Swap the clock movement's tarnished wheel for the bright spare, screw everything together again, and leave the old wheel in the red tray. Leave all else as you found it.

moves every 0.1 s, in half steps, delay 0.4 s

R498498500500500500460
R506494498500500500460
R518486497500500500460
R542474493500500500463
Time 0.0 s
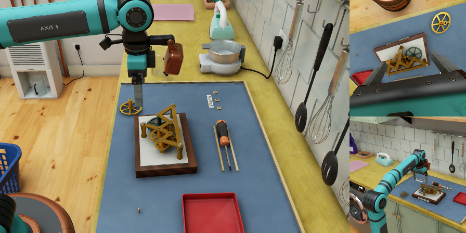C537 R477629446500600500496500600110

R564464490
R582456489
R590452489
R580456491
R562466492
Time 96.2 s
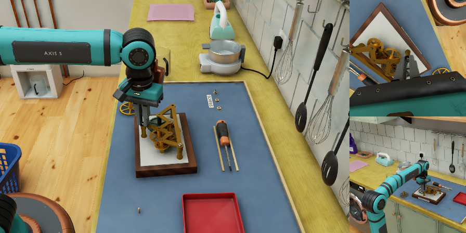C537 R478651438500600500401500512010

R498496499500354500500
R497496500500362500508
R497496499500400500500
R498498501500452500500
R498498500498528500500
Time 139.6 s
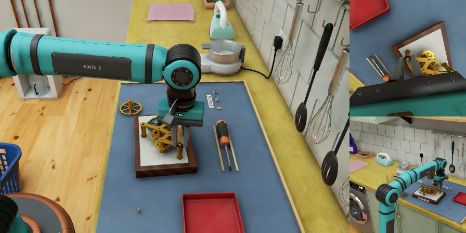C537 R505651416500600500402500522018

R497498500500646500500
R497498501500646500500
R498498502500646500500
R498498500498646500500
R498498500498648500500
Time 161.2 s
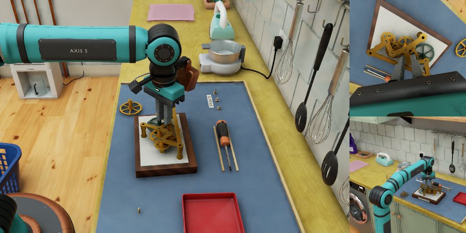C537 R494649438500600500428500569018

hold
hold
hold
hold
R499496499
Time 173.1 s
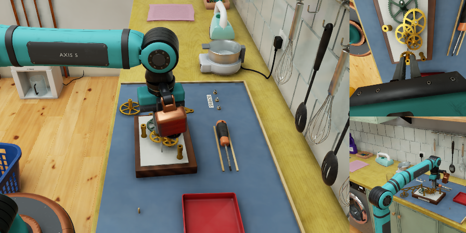C537 R492641420500600500598500521012

R501550400
R500580434
R497596465
R499590487
R498572498
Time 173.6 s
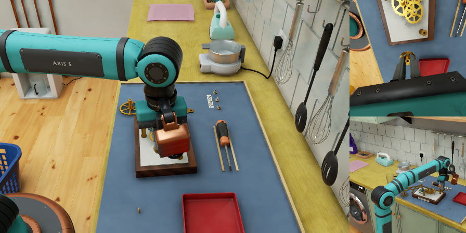C537 R493642398500600501598500521012

R498542500
hold
hold
hold
hold
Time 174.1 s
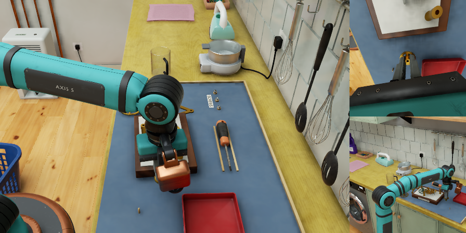C537 R493659393500600500598500521012

R498504502
R498510502
R498514502
R500514502
R500510502
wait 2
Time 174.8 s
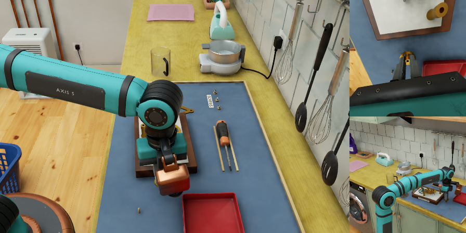C537 R493661393500600500598500521012

R498500502500500500511
hold
hold
hold
R498494500
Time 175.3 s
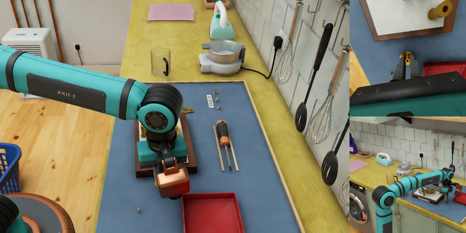C537 R493663393500600500598500521012

R498478500
R498458502
R498428508500504498500
R500410520500514500500
R504410548500534500500
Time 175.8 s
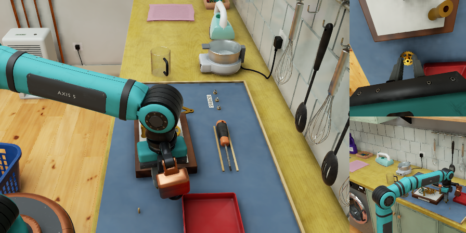C537 R493663393500600500598500521023

R507428579500556500500
R510458609500574500500
R512480625500586500500
R512496630500590500500
R513504624500588500500
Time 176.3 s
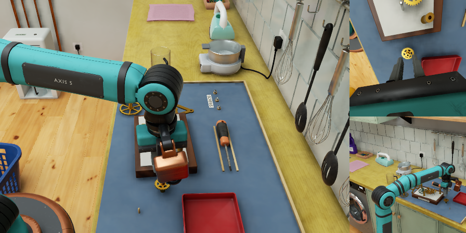C537 R494648397500600500599500511023

R510514598500568500500
R506520566502546499500
R502518534503524501500
R499510513
hold
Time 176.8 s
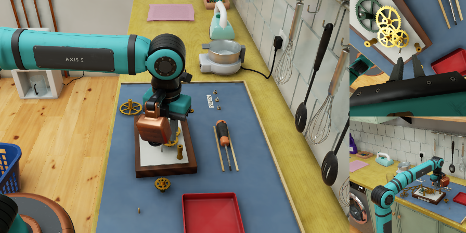C537 R496645419500600500591500458023

R498500501500500500500
hold
hold
R499510498
R499524498
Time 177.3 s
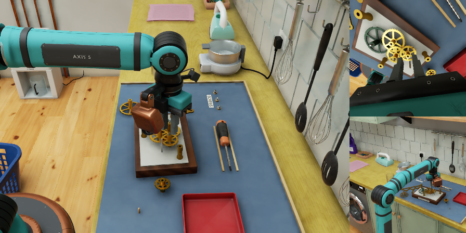C537 R497648428500600500580500440023

R499532498
R497532500
hold
R497510500
hold
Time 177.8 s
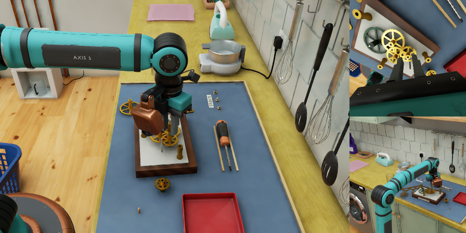C537 R497651428500600500580500440023

R498498501500500500495
hold
R498498501500500500495
hold
R497498500500500500496
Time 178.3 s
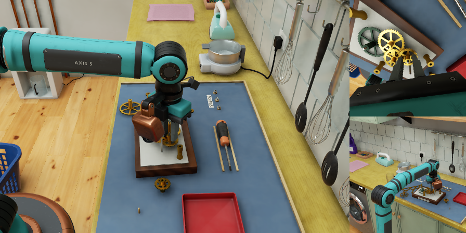C537 R497654428500600500580500440023

hold
R497494500
R497482500
R497464500
R497448500
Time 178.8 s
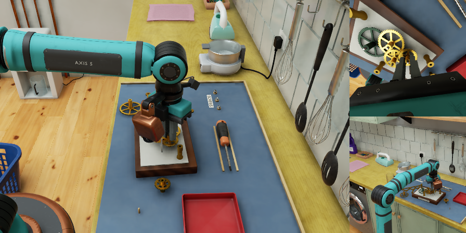C537 R497654428500600500580500440013

R499440498
R499438498
R505442494
R523452478
R546466455
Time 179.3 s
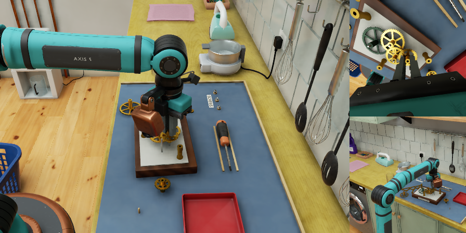C537 R497648428500600500580500440012

R570480430
R586490415
R595498407
R595506407
R584526415
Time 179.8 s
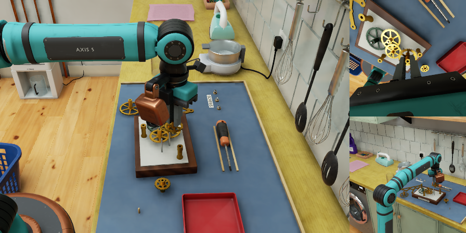C537 R503639422500600500580501440012

R567552432
R542580456
R522594479
R507588492
R500568500
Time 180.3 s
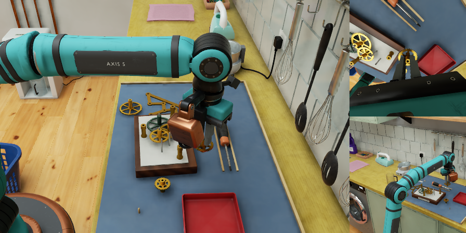C537 R522642404499600501580501440012

R498540501
hold
hold
hold
hold
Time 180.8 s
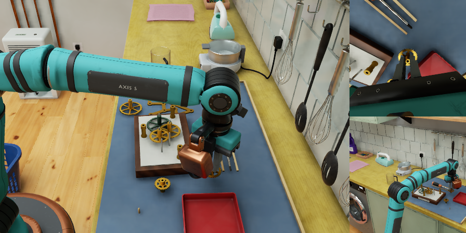C537 R525659401500600500580500440012

R496504501
R496510501
R497514500
R498514501
hold
R498504501
hold
